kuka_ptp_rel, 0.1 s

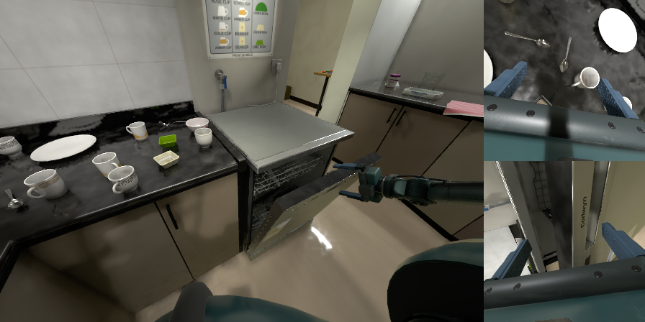R joints -10 101 -35 94 40 28 128, 457 -493 798, 81 36 -46, -37 -28 -88, 110. L joints 89 80 -61 118 59 -102 80, 447 461 1043, 52 45 -72, 75 -64 15, 110. Torso joints 282. Base. Head -14 37. Camera 113 -21 1225, 78 -19 -60, -24 -97 0

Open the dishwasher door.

R: PTP_REL {A1 -7.05, A2 3.01, A3 6.53, A4 0.14, A5 -3.45, A6 -2.91, A7 5.62}
L: PTP_REL {A1 -0.02, A2 0.01, A3 -0.01, A4 -0.02, A5 -0.01, A6 0.05, A7 -0.01}
